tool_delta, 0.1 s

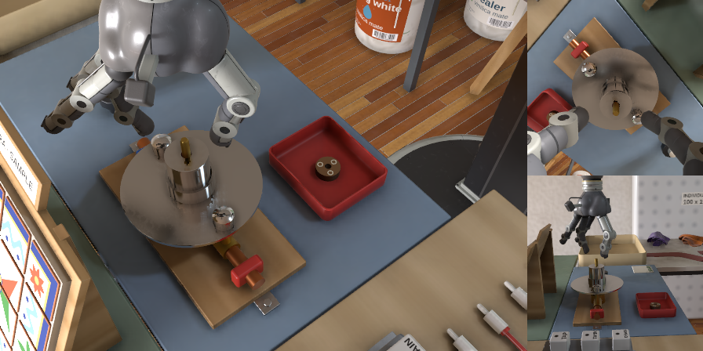R -88 478 420, -1 100 0, -99 -1 16, 61, tips 0 -43 176, 30 125 157, 0 41 178, -30 121 160. Camera 1515, 0 80 59, 100 0 0

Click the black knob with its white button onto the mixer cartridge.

R452534505500500502501t500499500i500499501m500500500r500505496
